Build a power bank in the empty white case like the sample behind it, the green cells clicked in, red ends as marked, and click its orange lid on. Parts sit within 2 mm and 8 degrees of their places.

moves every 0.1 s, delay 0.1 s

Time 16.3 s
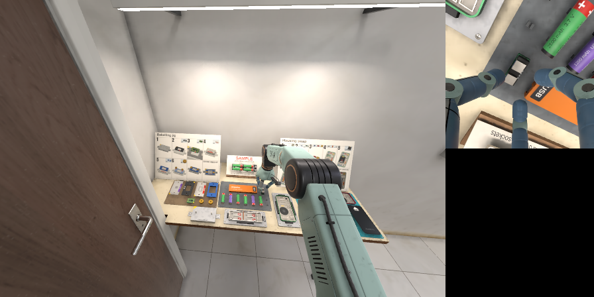C536 R558671396500600500400500502037t500473647i523513647m477513647e557570318

hold
R500500500
R500501500
R501506500500501500500
R502512500
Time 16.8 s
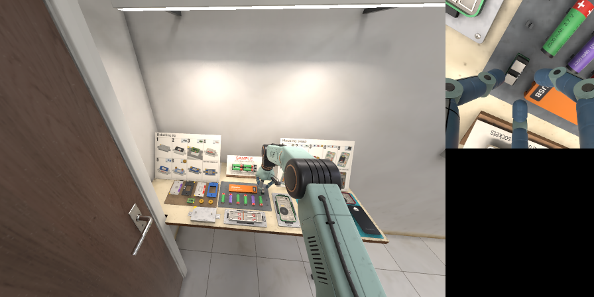C536 R558671396500600500400500502037t500473647i523513647m477513647e557570318

R501514500
R500513500
R500510500
R500507500
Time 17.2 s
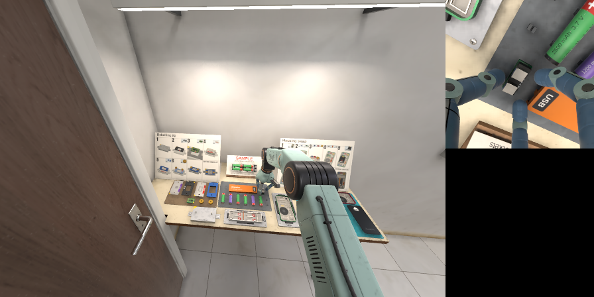C536 R558677396500600500400500503037t500473647i523513647m477513647e557574319

R500503500
hold
Rt500506500i494497500m506496500
Rt500512500i489494500m511494500
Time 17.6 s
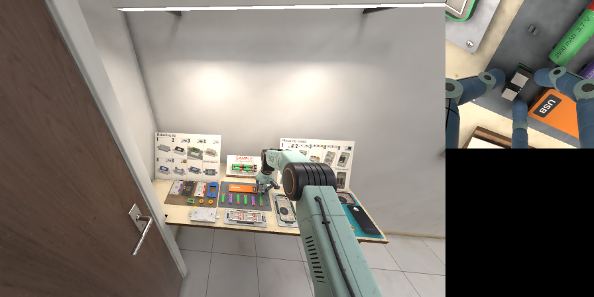C536 R559679396500600500400500503037t500473647i523513647m477513647e557575319

Rt500503499i497498499m503498499
Rt500506497i492495496m508495496
Rt500509496i490493494m510493494
Ri490494495m510494495
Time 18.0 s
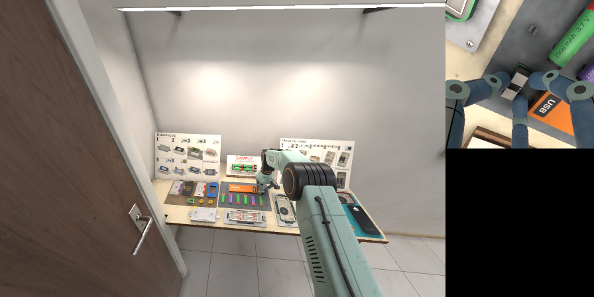C536 R559679396500600500400500503021t500480646i516509646m485509646e557575319

Ri493495497m507495497
Rt500508497i496494498m504494498
Ri498494498m502494498
R500501500
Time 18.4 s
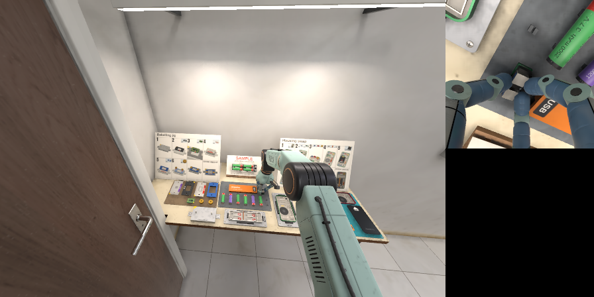C536 R559679396500600500400500503012t500482646i510509644m491508644e557575319

hold
R500499500
R500490500i499493498m501493498
R499481497
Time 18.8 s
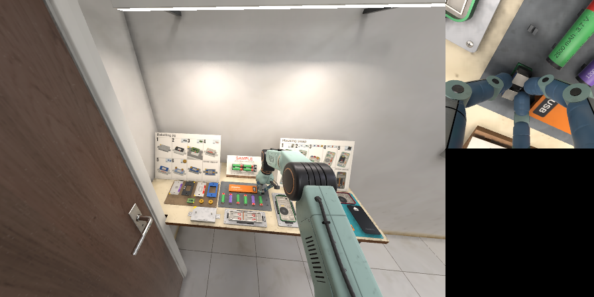C536 R559678395500600500400500503012t500482646i510508644m491508644e557575319

R496479485500501502500
R492481471500502505500
R489487460500501505500t500508496i500493498m500493498
R487493454500501504500
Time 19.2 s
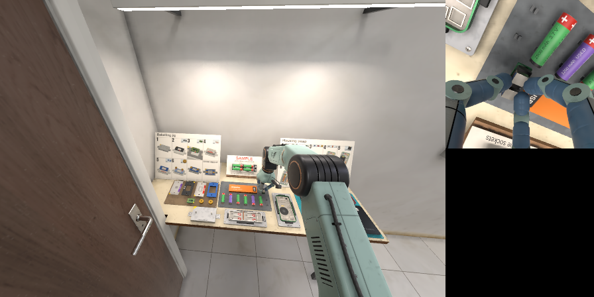C537 R557670389496600500400496504012t500482646i510508644m491508644e557563314

R486497452500501504500
R486499452499501504500i501493499m499493499
R488502455499500503500
R489504460500500503500
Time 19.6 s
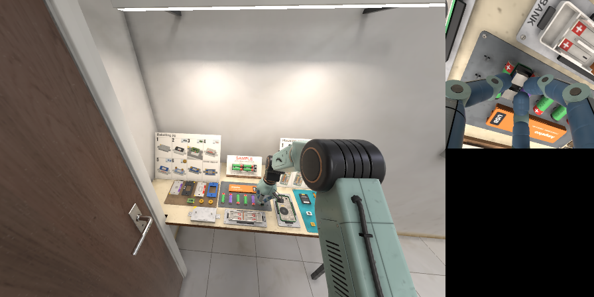C536 R550668368490600501401490506012t500482646i510508644m491507644e556546304

R491506469500501504500
R494508478499501504500
R498506489
R500502497499500501500
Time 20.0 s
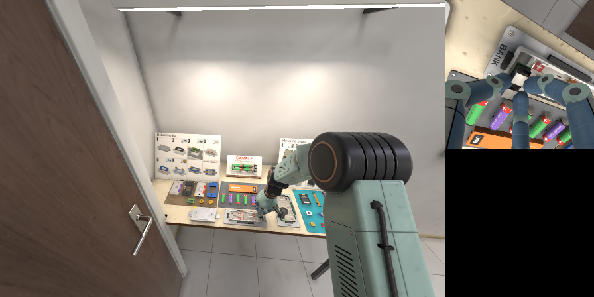C536 R546671354485599502401485507012t500482646i510507644m490507644e555540299

hold
hold
R499501500500500501500
R499502500501500503500
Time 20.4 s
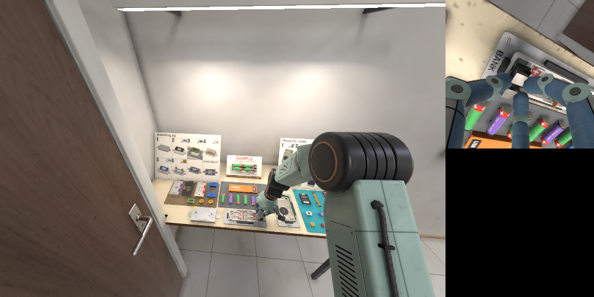C536 R546671353484599501401484507012t500482646i510507644m490507644e556540299

R499503500501499503500
R499505500
R499506500
R500506500
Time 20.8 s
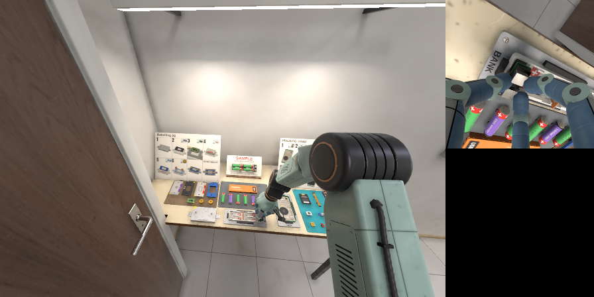C536 R546673353481598501402481506012t500482646i510507644m490507644e556541300

R500505500
R500504500
hold
R500500500
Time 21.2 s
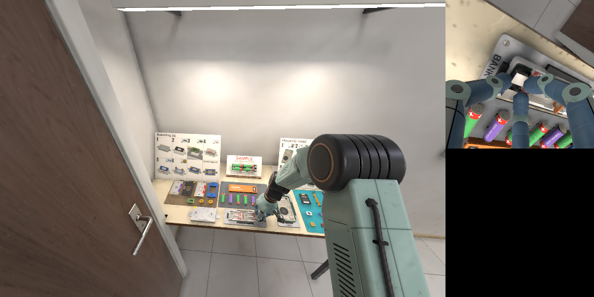C536 R546675353481598502402481506012t500482646i510508644m490507644e556543301

hold
hold
hold
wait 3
Rt500506497i500497499m500496499
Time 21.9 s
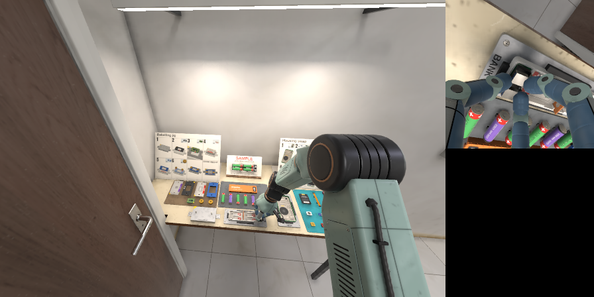C536 R546675353481598502402481506012t500482646i510508644m490507644e556543301

Rt500501500i500499500m500499500
Rt500498500i501501500m499501500
Rt500496500i504502500m497502500
Rt500496500i505502500m495502500
Rm496502500
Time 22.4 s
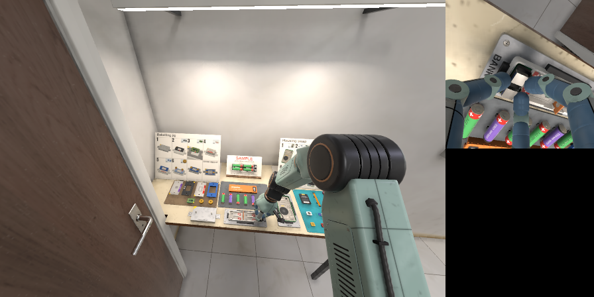C536 R546675353481598502402481506016t500480646i511509644m489508644e556543301

Rt500499500i504502501m495502501
Rt500501500
Rt500501500
hold
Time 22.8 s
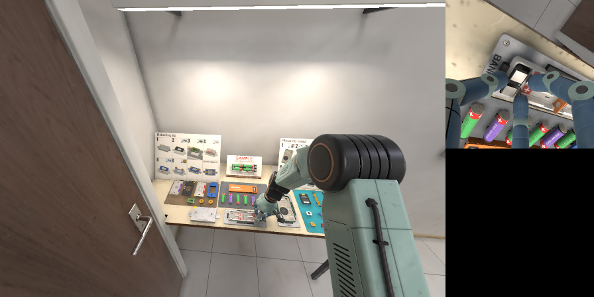C536 R546675353481598502402481506024t500478646i516511645m484510645e556543301

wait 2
Rm498501500
hold
Ri502501500
Rm501500500
R500498500
R500490500
R501484503500500499500t500497500i503501501m496501501
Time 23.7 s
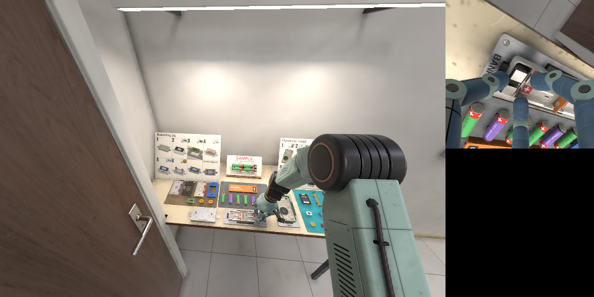C536 R546674353481598501402481506026t500478646i517512645m483511645e556542301

R503484514500501496500t500496500i504501501m495502501
R505487525499501494500i504501501m495502501
R507493534499501493500t500498501i503501501m497501501
R509499538499501493500i502501501
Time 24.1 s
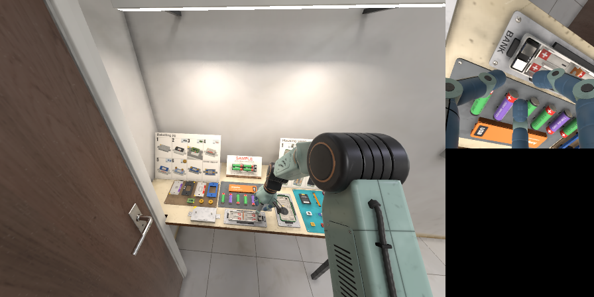C536 R548668361488599501401488507034t500474646i521512646m479513646e555541300

R509503535499501494500
R507506529500501495500m499500500
R504509521500500495500
R503510513500500495500
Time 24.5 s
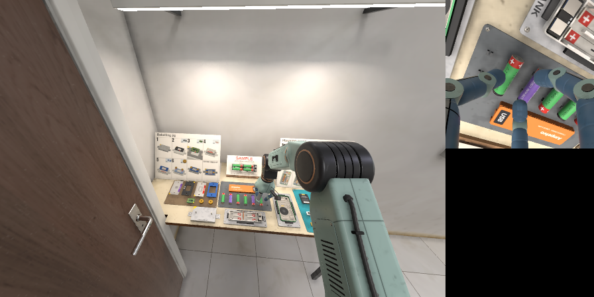C536 R551669375496600500400496508036t500474647i522513646m477513646e554550307

R501507506
hold
R500500500
hold
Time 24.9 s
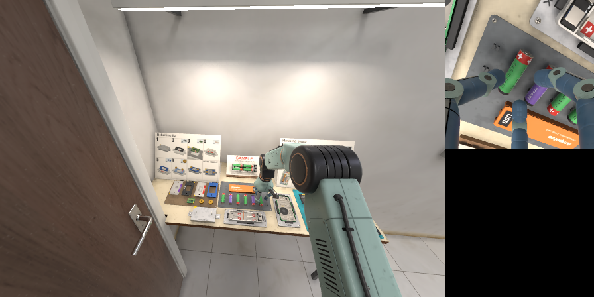C536 R552672377500600499400500508036t500474647i522513646m477513646e554554310

R500502500
R501507500500499500500
R501512500
R500514501
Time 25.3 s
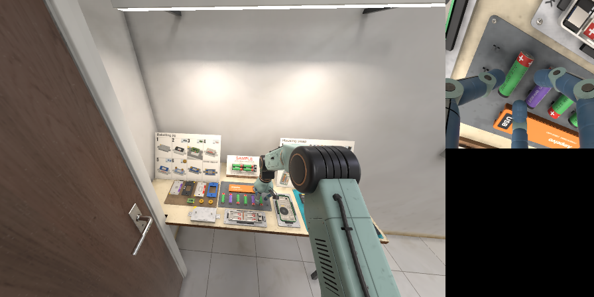C536 R552674377500600499400500508036t500474647i522513646m477513646e554555310

R500512501
R500510500
R500507500
hold
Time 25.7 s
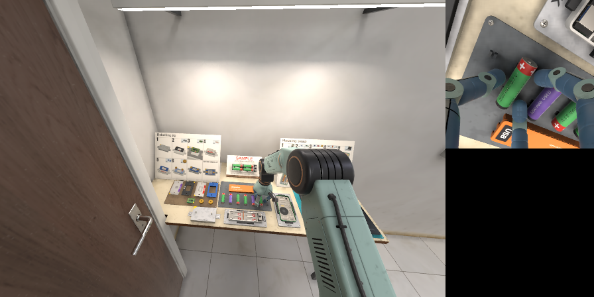C536 R552679377500600499400500508036t500474647i522513646m477513646e554558312

hold
Rt500509500i493496500m507496500
Rt500512500i490494500m510494500
Rt500502499i498499499m502499499
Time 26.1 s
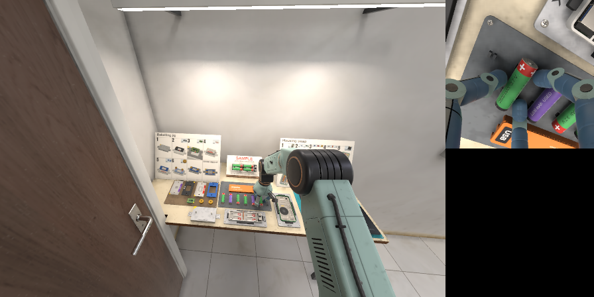C536 R552679377500600500400500508029t500478647i519511647m480511647e554559312

Rt500503497i497498497m503498497
Rt500506495i494495495m506496495
Rt500508496i492494496m508495496
Rm507495497
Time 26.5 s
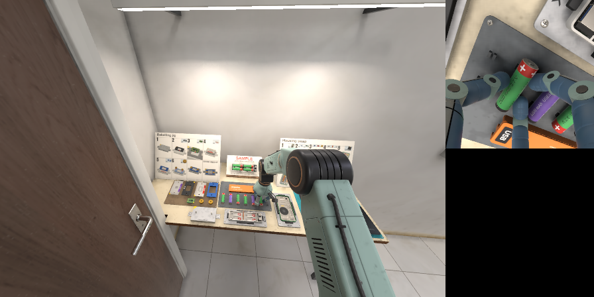C536 R552679377500600500400500508021t500480646i515510644m485510644e554559312

Rt500508497
Ri498496499m502496499
Ri497496498m503496498
hold
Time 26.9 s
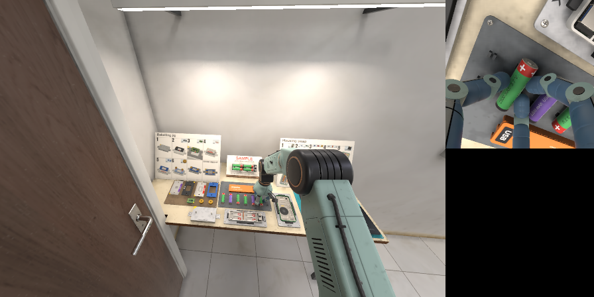C536 R552679377500600500400500508017t500480646i512509644m488509643e554559312

R500497500
R500487500
R500480499500497500500
R499483498500490500500
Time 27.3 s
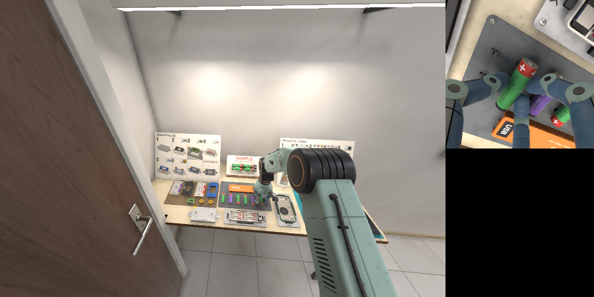C537 R552675377500600500400500507017t500480646i511509643m489509643e554557311

R498491497500484500500
R497494496500482500500
R495494494500482500500
R494494492500482500500
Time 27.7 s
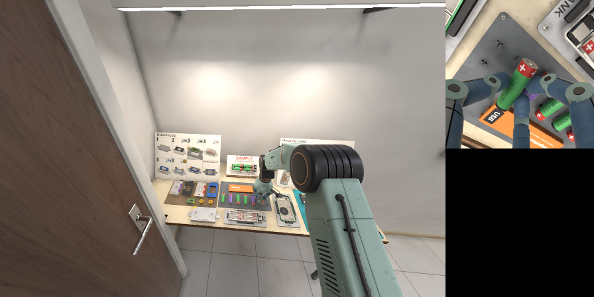C536 R551671376500600500401500483017t500480646i511509643m489509643e553553309

R493495491500482500500
R492496489500481500500
R491497488500481500500
R491498488500482500500
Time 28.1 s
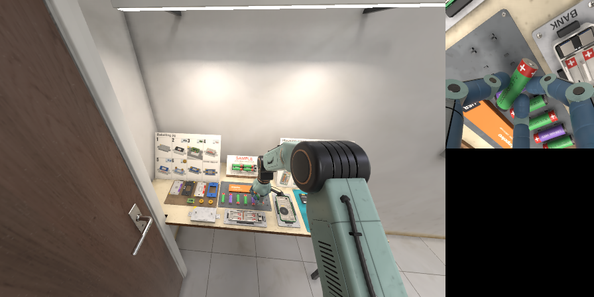C536 R548669371500600500410500456017t500480646i511509643m489509643e552549306

R491498488500482500500
R490498486499481500500
R489499486499481500500
R490500487500482500500
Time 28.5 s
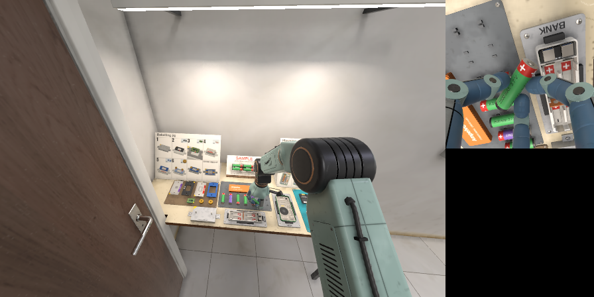C536 R543668366500600499426499433017t500480646i511509643m489509643e550546304

R491501487500482500500
R491501487500481500500
R491501489500481500500
R492502489500482500500
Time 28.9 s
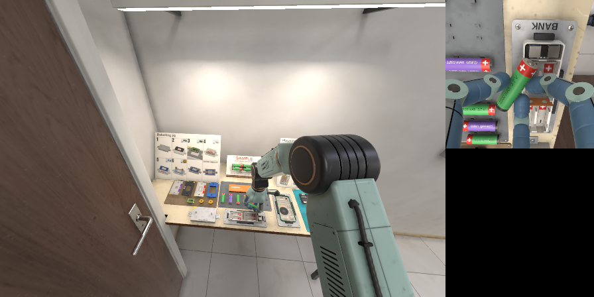C536 R539669360500600500448500414017t500480646i511509643m489509643e548543301

R493503490500482500500
R494503493500482500500
R495504494500481500500
R497505496500482500500
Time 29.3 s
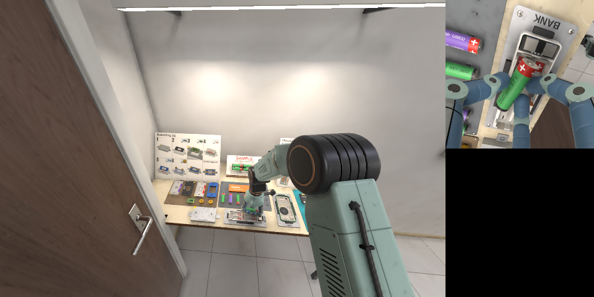C536 R536670356500600500474500403017t500480646i511509643m489509643e546542300

R498504497500484500500
hold
R500501500500498500500
hold
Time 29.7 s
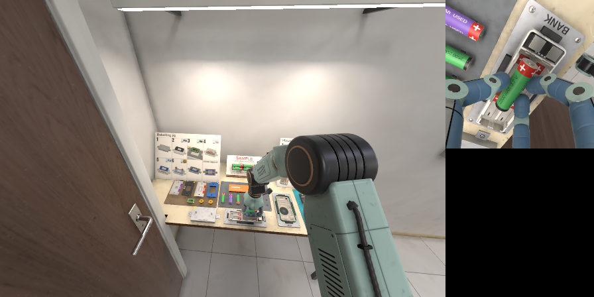C536 R536672355500600500493500400017t500480646i511509643m489509643e545542300

R500500500
hold
R500501500
R500502500500501500500
R500505500
R500506500
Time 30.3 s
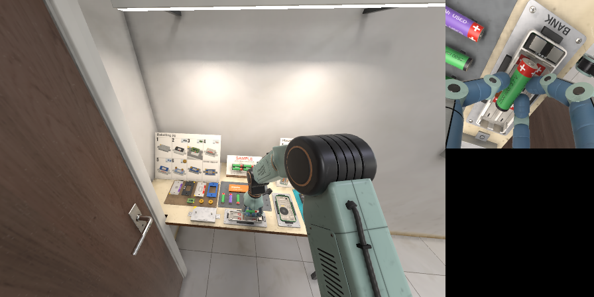C536 R536672355500600500492500400017t500480646i511509643m489509643e545543300

R500506500
R500505500m503496499
Rt500504498i501498500m498498500
Rt500497500i508502502m492502502
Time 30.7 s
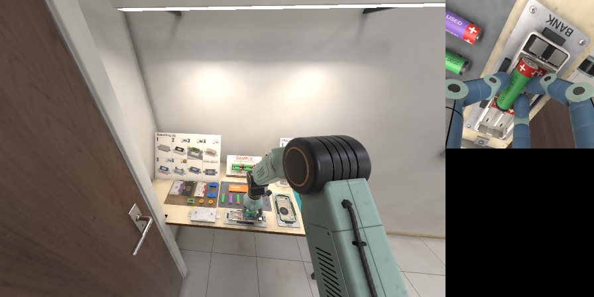C536 R536675355500600500492500400017t500480646i511509643m489509643e545544302

Rt500494501i511504503m489504503
Rt500494501i511504503m489504503
Rt500496501i506503502m494503502
Rt500499500
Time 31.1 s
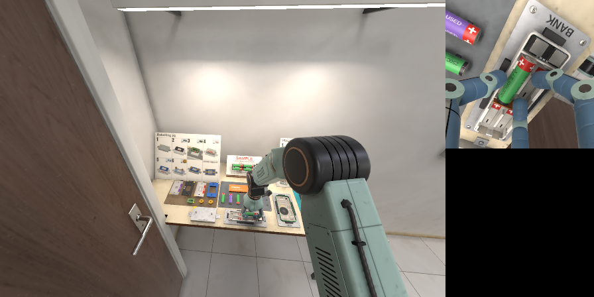C536 R536675355500600500492500400033t500474646i521512646m479512646e545544302

hold
hold
R500494500
R500489501
R501492509
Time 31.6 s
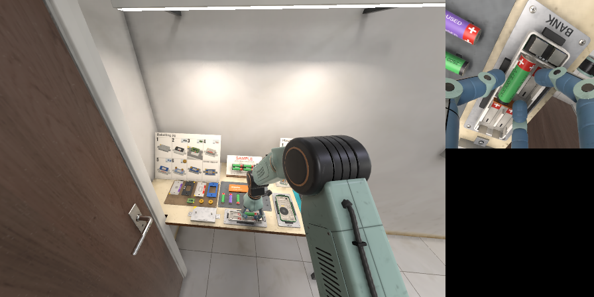C536 R536674355500600500492500400037t500474646i523513647m477514647e545543301

R502498516500499500500
R501504512
R500507505
R500509500
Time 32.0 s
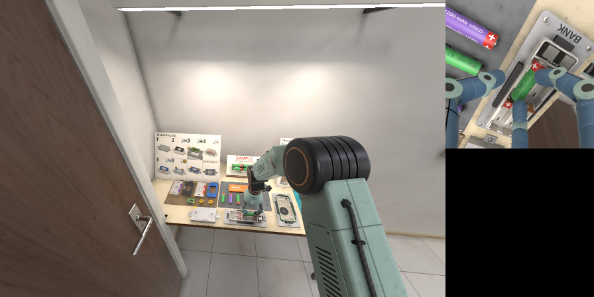C537 R536672360500600500493500400037t500474646i523513647m477514647e546545302

R500511500
R500512500m501500500
hold
hold
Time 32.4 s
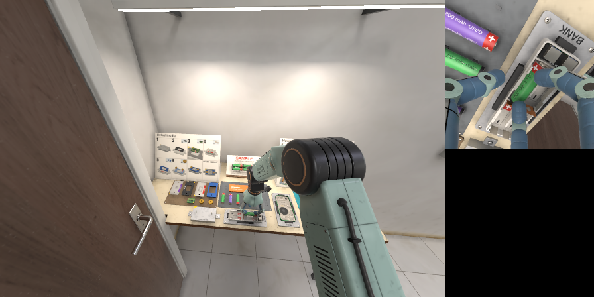C536 R536673360500600499493499400037t500474646i523513645m476513645e545546304

R500511501500500500500i500501502m501501502
hold
Rm502501502
R500509500
R500501500i500501502m502501502
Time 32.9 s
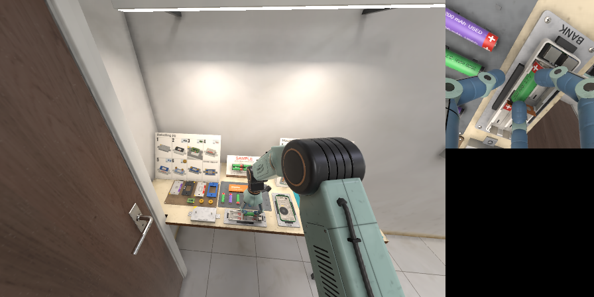C536 R536673360500600499493499400037t500474646i523513646m477513646e545546304

R500492500501501500500i500501502
R500490501501508500500i500502502
R499491502500515500500i499500500m500500499
R499494504500518500500
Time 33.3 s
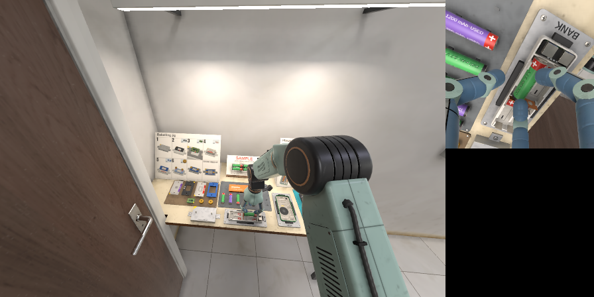C536 R536670360500600499484499401037t500474646i523514648m478514647e546544302

R499496505500519500500
R498497506500519500500i500499499m499500500
R498497508500518500500
R498497510500518500500
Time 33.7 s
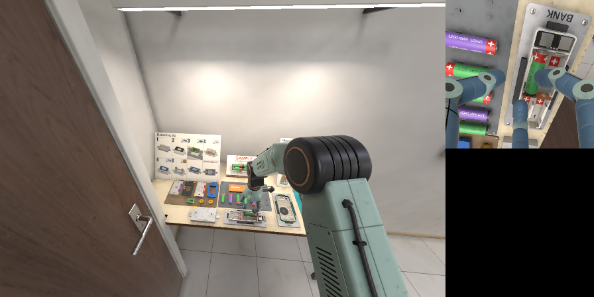C536 R535668363500600499457499410036t500474646i522513647m478514646e546544302

R497498510500519500500
R497499510500519500500
R497500510500518500500
R497500512500518500500
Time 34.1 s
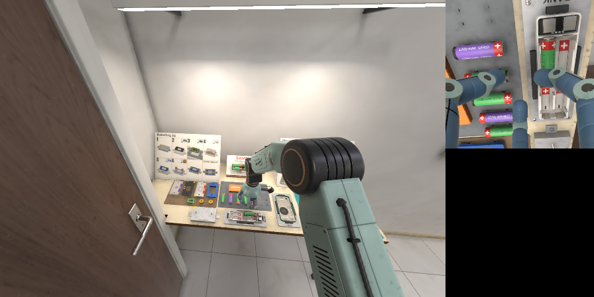C536 R534668367500600500433499426036t500474646i523513647m478514647e545546303

R497500512500518500500
R497501511500518500500
R497502511500519500500
R497503511500518500500
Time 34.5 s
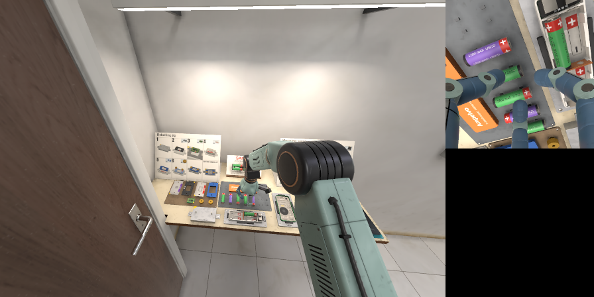C536 R533668372500600500415500447036t500474646i523513647m478514647e544549306

R497503510500518500500
R498503510500519500500
R498504508500518500500
R498504507501518500500
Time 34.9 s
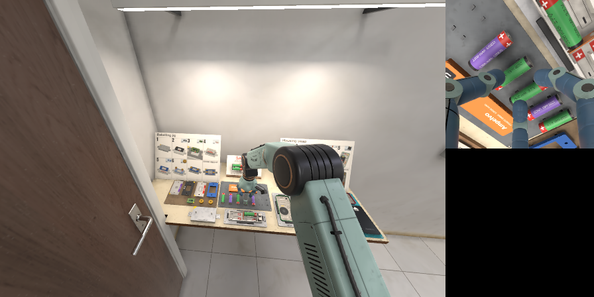C536 R532669377500600499404500473036t500474646i523513647m477514647e544553308

R498505506501518500500
R499505504500519500500
R500505502500517500500
R500504501500510500500
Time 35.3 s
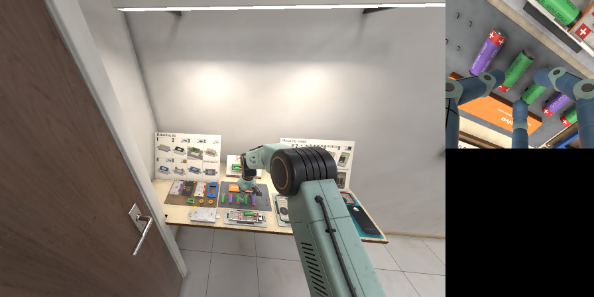C536 R531671379500600500400500501036t500474646i523513647m477514647e543556310

hold
hold
hold
R500506501
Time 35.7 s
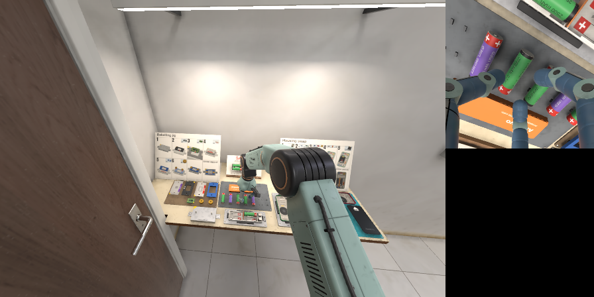C536 R531672379500600500400500507036t500474646i523513647m477514647e543557310

R501512501
R501515501500501500500
R500513501
R500510500
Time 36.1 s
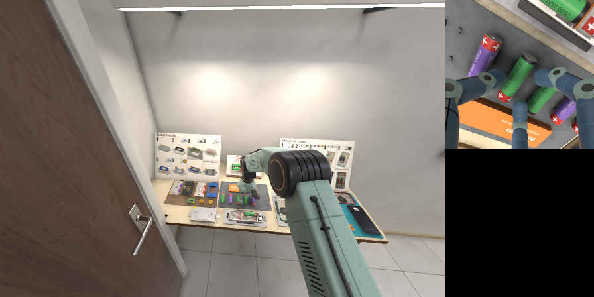C536 R531677379500600500400500508036t500474646i523513647m477514647e543560312

R500507500
hold
hold
R500500499t500506500i495497500m505497500
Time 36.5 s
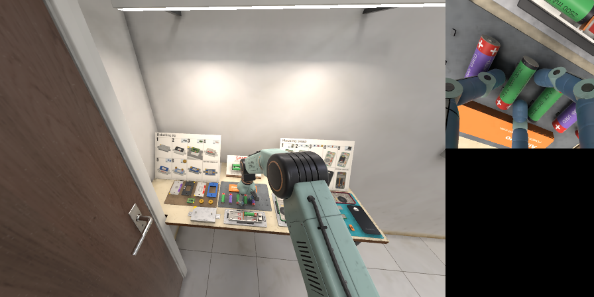C536 R531679379500600500400500508036t500474646i523513647m477514647e543562313

Rt500512500i490494500m510494500
Rt500501499i498499499m502498499
Rt500503498i494497497m505496497
Rt500507496i492495495m508495495
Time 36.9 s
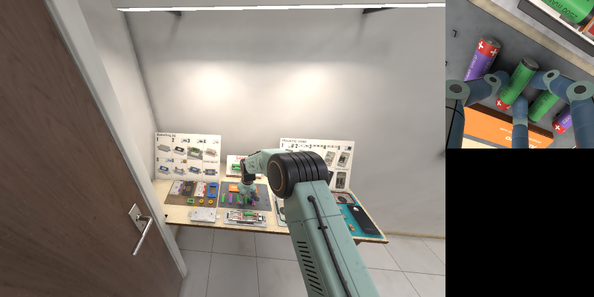C536 R531679379500600500400500508026t500478647i517511646m483511646e543561313

Ri491494496m509494496
Rt500508497
Rt500508497i495495497
Rm504496498
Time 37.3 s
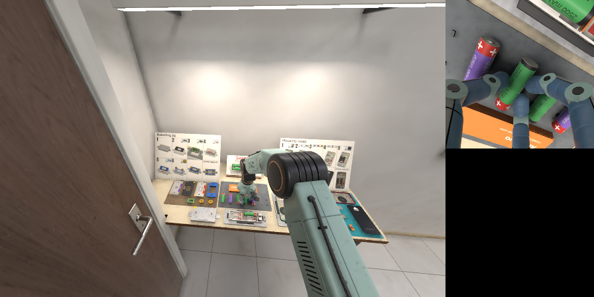C536 R531679379500600500400500508017t500479646i511509644m489509644e543561313

hold
hold
R500490500
R500480500500501500500
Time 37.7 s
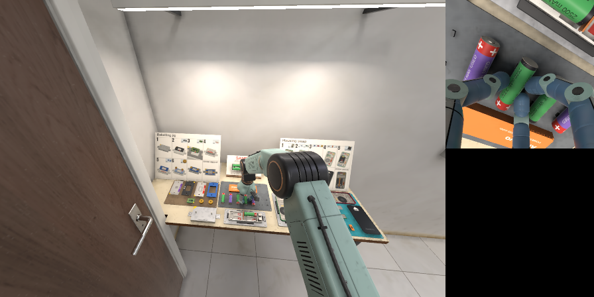C536 R531679379500600500400500508016t500479646i511508643m489509644e543561313

R500481499501508500500
R500489497502515500500
R501493495503518500500
R501494492503518501500
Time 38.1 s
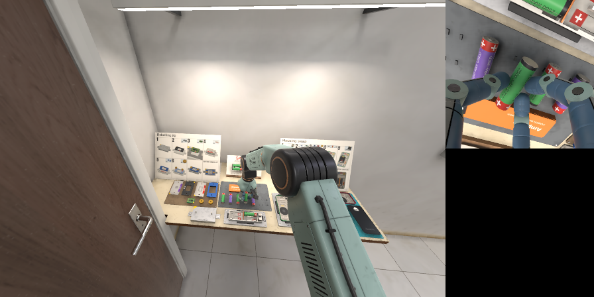C536 R531672378500600502403500523016t500479646i511508643m490509644e543556310

R501494490503518501500
R502494489503518501500
R502495487503519501500
R502496485502519501500
